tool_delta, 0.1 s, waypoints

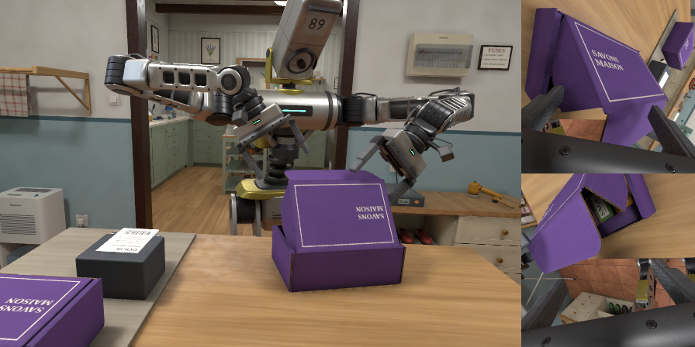R 52 135 778, 54 84 -1, -84 54 9, 110. L 243 173 717, -67 71 -23, -67 -71 -21, 110. Base. Camera 355, 1 21 98, 100 -3 0

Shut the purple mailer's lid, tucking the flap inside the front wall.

R498500507 L496490511500501500500 B500500500
